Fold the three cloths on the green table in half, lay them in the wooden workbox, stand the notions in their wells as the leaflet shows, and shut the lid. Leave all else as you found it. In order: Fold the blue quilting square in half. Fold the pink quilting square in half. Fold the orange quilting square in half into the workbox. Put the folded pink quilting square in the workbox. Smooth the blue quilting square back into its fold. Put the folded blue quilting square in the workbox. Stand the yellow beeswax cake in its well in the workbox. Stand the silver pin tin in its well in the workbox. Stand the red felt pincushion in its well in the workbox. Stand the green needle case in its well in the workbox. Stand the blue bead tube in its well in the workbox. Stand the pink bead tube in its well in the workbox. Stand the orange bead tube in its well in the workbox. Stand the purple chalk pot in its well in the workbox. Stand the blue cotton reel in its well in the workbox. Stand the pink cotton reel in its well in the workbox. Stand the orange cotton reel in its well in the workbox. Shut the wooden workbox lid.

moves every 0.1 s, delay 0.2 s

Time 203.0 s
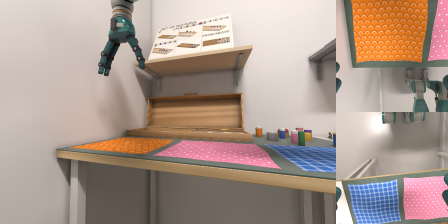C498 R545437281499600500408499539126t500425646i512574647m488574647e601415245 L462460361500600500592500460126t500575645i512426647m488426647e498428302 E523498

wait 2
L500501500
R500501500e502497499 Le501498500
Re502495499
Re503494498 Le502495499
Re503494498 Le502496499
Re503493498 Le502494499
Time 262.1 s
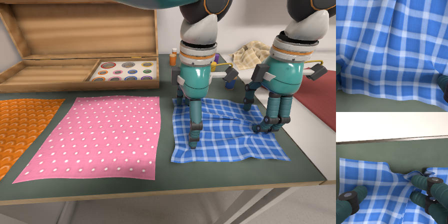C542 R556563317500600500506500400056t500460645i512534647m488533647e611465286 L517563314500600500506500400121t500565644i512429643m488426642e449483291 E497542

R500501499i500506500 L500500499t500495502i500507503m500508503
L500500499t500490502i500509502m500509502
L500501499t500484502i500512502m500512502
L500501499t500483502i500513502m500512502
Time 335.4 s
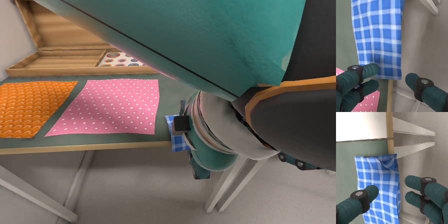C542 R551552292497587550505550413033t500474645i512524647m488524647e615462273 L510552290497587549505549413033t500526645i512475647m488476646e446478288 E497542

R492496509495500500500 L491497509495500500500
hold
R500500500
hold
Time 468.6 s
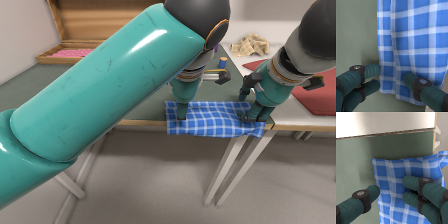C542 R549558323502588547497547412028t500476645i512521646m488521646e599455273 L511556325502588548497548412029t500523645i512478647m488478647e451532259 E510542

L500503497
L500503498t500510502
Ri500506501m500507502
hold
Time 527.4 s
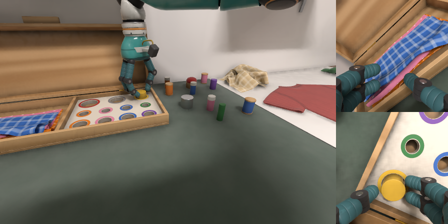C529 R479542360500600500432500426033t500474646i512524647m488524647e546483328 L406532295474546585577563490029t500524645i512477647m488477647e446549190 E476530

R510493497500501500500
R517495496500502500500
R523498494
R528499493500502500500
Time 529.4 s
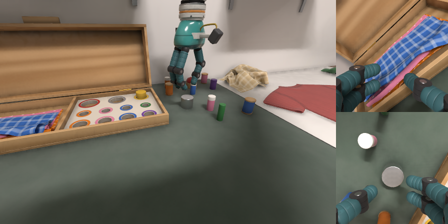C529 R513534353500600500426500433040t500471646i512528647m488528647e583478325 L406532295474546585577563490029t500524645i512477647m488477647e446549190 E476530

R502508499
R501509499
R500510499e500500500
R500510500
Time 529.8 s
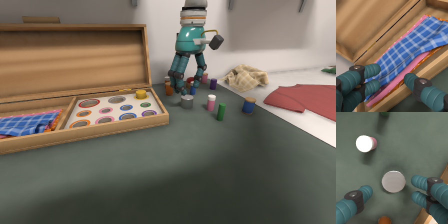C529 R514537352500600500426500433049t500467646i512532647m488532647e583479324 L406532295474546585577563490029t500524645i512477647m488477647e446549190 E476530

R501509501
R500510500
R500508500
R500507500
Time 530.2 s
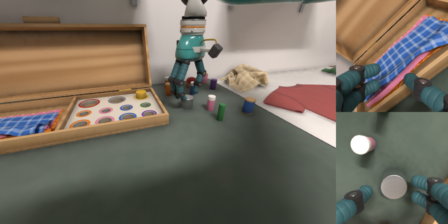C529 R514542352500600500426500433049t500467646i512532647m488532647e583480324 L406532295474546585577563490029t500524645i512477647m488477647e446549190 E476530

R500506500
R500505499
R500503500
hold
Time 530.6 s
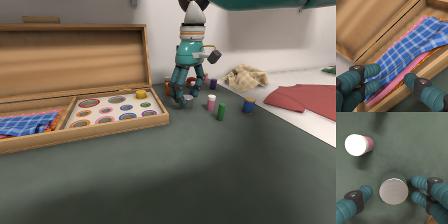C529 R514545352500600500426500433049t500467646i512532647m488532647e583482324 L406532295474546585577563490029t500524645i512477647m488477647e446549190 E476530

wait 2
Rt500505500i500495500m500495500
hold
Rt500505500i500495500m500495500
Rt500505500i500495500m500495500
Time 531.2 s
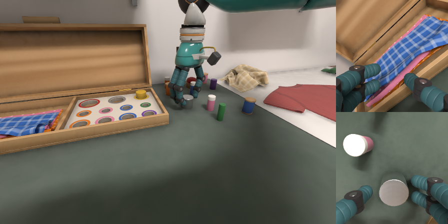C529 R514545352500600500426500433047t500467646i512531647m488532647e583482324 L406532295474546585577563490029t500524645i512477647m488477647e446549190 E476530

Rt500505500i500495500m500495500
Rt500505500i500495500m500495500
Rt500505500i500495500m500495500
Rt500501500i500498500m500499500
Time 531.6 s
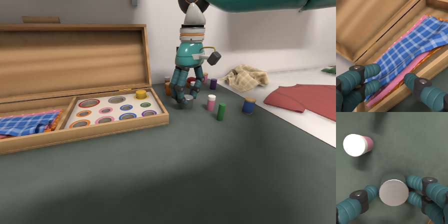C529 R514545352500600500426500433034t500474646i512525647m488525647e583482324 L405532295474546585577563490029t500524645i512477647m488477647e446549190 E476530

Rt500504499i500498499m500497499
Rt500507497i500496498m500495498
Ri500495498
Rt500507498i500495499m500494499
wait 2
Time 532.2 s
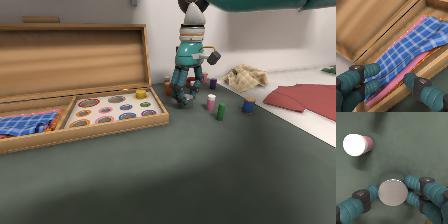C529 R514545352500600500426500433030t500477645i512523646m488524647e583482324 L406532295474546585577563490029t500524645i512477647m488477647e446549190 E476530

Rm500494498
hold
hold
hold
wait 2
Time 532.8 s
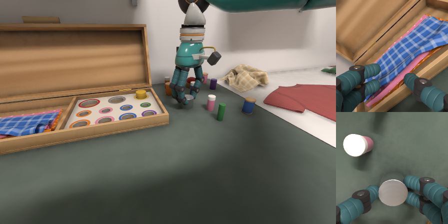C529 R514545352500600500426500433030t500476645i512523646m488523647e583482324 L405532295474546585577563490029t500524645i512477647m488477647e446549190 E476530

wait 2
R500494500
R500487500
R500482500
R499482499
R495484497
R490487495500501500500
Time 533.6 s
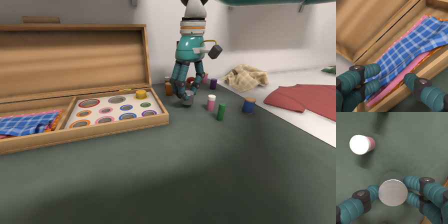C529 R514541352500600500426500433030t500476645i512523646m488523647e583480324 L405532295474546585577563490029t500524645i512477647m488477647e446549190 E476530

R483492491500502499500
R477495489500503500500
R475498488500503500500
R474498489500503500500
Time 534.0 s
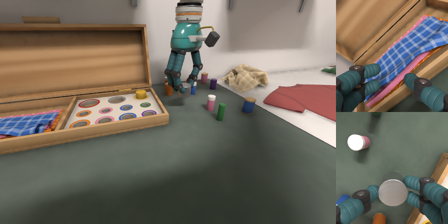C529 R510535350500600500425500434030t500476645i512523646m488523647e580479325 L406532295474546585577563490029t500524645i512477647m488477647e446549190 E476530

R471499490500503500500
R469501492500503500500
R468502494500503500500
R469502494500503500500
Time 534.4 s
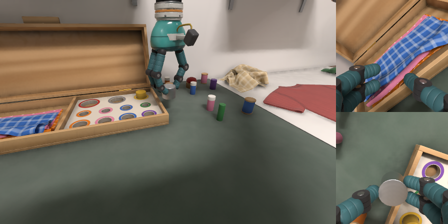C529 R499534345500600500422500437030t500476645i512523646m488523647e571481327 L406532295474546585577563490029t500524645i512477647m488477647e446549190 E476530

R469501495501503500500
R469502497501504500500
R470502502
R471503505500503501500
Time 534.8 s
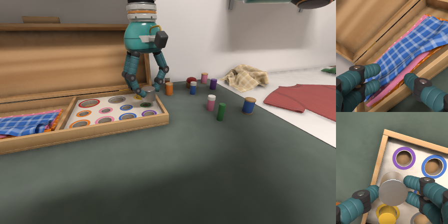C529 R485535343500600500419500441030t500476645i512523646m488523647e558482328 L406532295474546585577563490029t500524645i512477647m488477647e446549190 E476530

R473502506500503501500
R475503507500503500500
R478502510
R481503513
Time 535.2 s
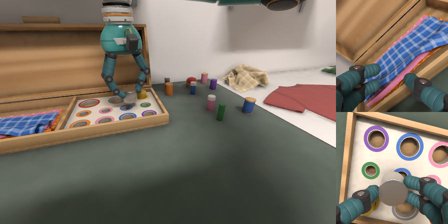C529 R473536344500600499416500445030t500476645i512523646m488523647e545483327 L406532295474546585577563490029t500524645i512477647m488477647e446549190 E476530

R485503515
R488503514
R490502513
R492502512
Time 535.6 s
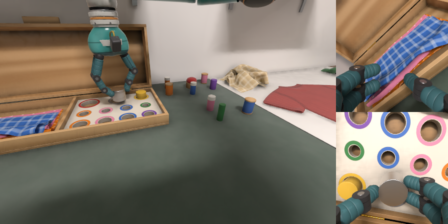C529 R464538350500600499416500446030t500476645i512523646m488523647e535482326 L406532295474546585577563490029t500524645i512477647m488477647e446549190 E476530

R495501508
hold
hold
hold
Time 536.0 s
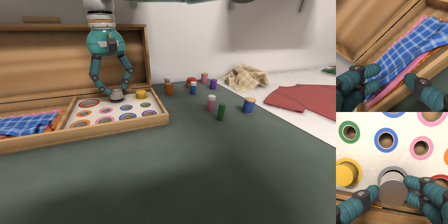C529 R461539354500600499416500446030t500476645i512523646m488523647e529481324 L405532295474546585577563490029t500524645i512477647m488477647e446549190 E476530

R500502499
R500503499
R500503499
R500504500
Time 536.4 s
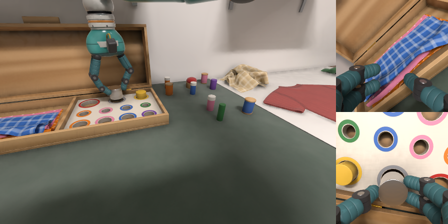C529 R461539354500600500416500446030t500476645i512523646m488523647e529481324 L405532295474546585577563490029t500524645i512477647m488477647e446549190 E476530

R500505500
R500505500
R500505500
R500506500
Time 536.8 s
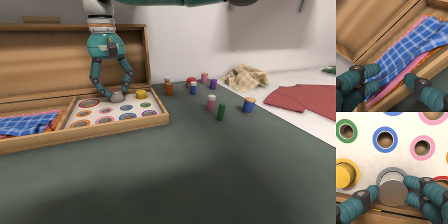C529 R461541354500600500416500446030t500476645i512523646m488523647e529482324 L405532295474546585577563490029t500524645i512477647m488477647e446549190 E476530

R500505500
R500505500
R500504500
R500503500
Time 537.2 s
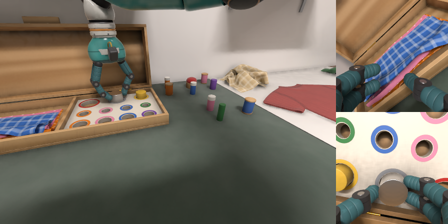C529 R461543354500600500416500446030t500476645i512523646m488523647e529483323 L405532295474546585577563490029t500524645i512477647m488477647e446549190 E476530

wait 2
Rt500505499i500496499m500496499
Rt500502500i500499500m500499500
Rt500499500i500501500m500501500
Rt500498500i500502500m500502500
Rt500497500i500504500m500503500
Rt500496500i500505500m500504500
Rt500496500
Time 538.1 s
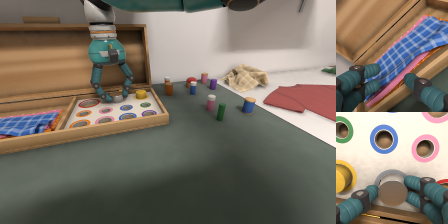C529 R461544354500600500416500446033t500474646i512524647m488524647e529483323 L406532295474546585577563490029t500524645i512477647m488477647e446549190 E476530

hold
hold
Ri500501500m500501500
hold
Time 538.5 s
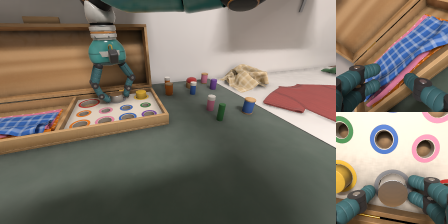C529 R461544354500600500416500446042t500470646i512529647m488529647e529483323 L406532295474546585577563490029t500524645i512477647m488477647e446549190 E476530

hold
R500497500t500495500i500505500m500505500
R500494500
R500491500e502492502
R501489500
R505489501
R509491501500501500500m500501500
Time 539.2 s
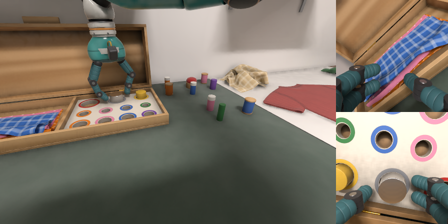C529 R461542354500600500416500446050t500466646i512533647m488533647e529482324 L405532295474546585577563490029t500524645i512477647m488477647e446549190 E476530

R515495502500502500500
R521497503500502500500
R526499503500502500500
R530500504500502500500
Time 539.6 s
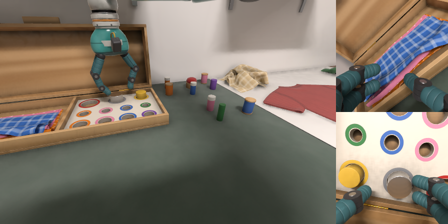C529 R464538355500600500415500447052t500465646i512533647m488534647e533480325 L406532295474546585577563490029t500524645i512477647m488477647e446549190 E476530

R532500505500502500500
R534499506499503500500
R536498508499504500500
R536498510500504500500
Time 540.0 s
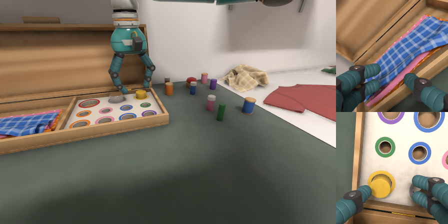C529 R477538356500600501413500450052t500465646i512533647m488534647e546481328 L406532295474546585577563490029t500524645i512477647m488477647e446549190 E476530

R536498512500504500500
R535497514500504500500
R533496519499504499500e522493499
R530495524499504500500e515491500
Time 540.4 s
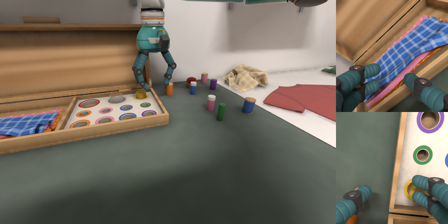C529 R492537360500600500411500455052t500465646i512533647m488534647e560481328 L405532295474546585577563490029t500524645i512477647m488477647e446549190 E476530

R528495527500504500500e511492500
R527496527500505500500e508494500
R525496527500504500500
R524496527500504500500
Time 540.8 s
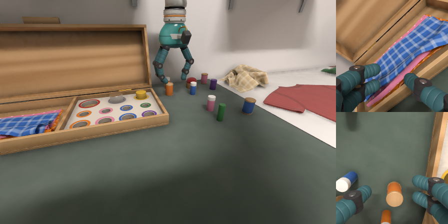C529 R506535370500600500408500461052t500465646i512533647m488534647e568479328 L405532295474546585577563490029t500524645i512477647m488477647e446549190 E476530

R520497526500503499500
R516499526501503499500
R513500525501502500500
R512500523500502500500
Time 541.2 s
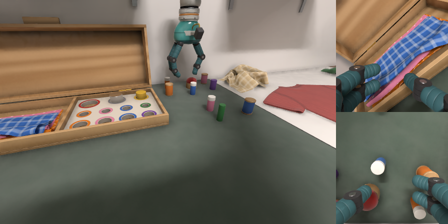C529 R516534382500600499406500466052t500465646i512533647m488534647e568476329 L406532295474546585577563490029t500524645i512477647m488477647e446549190 E476530

R510500520500502500500
R509501516501502500500
R505500509
hold
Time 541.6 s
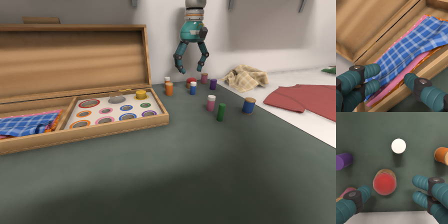C529 R521534391500600499405500469052t500465646i512533647m488534647e562475329 L405532295474546585577563490029t500524645i512477647m488477647e446549190 E476530

hold
R501502501
R501504501
R501506501
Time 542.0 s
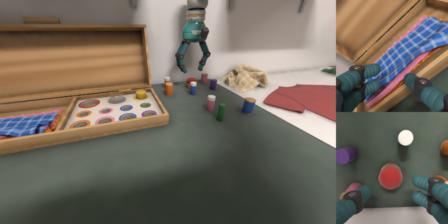C529 R522534394500600500405500470052t500465646i512533647m488534647e561475330 L406532295474546585577563490029t500524645i512477647m488477647e446549190 E476530

R501507501
R501509501
R501509501
R501509501
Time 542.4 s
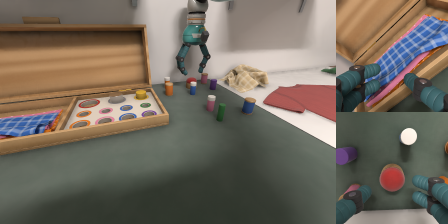C529 R523537394500600500405500470052t500465646i512533647m488534647e560476329 L406532295474546585577563490029t500524645i512477647m488477647e446549190 E476530

R500510500
R500510500
R500509500
R501508500
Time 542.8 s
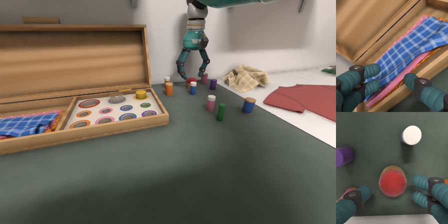C529 R523541394500600500405500470052t500465646i512533647m488534647e559478329 L406532295474546585577563490029t500524645i512477647m488477647e446549190 E476530

R500508500
R500507500
R499505500
hold
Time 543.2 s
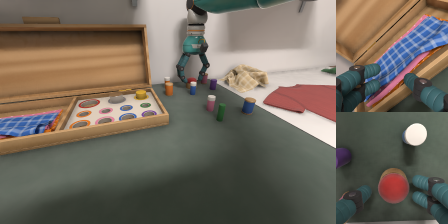C529 R523544394500600500405500470052t500465646i512533647m488534647e559479329 L406532295474546585577563490029t500524645i512477647m488477647e446549190 E476530

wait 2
Rt500506500i500495500m500495500
hold
Ri500495500m500495500
Rt500506500i500495500m500495500
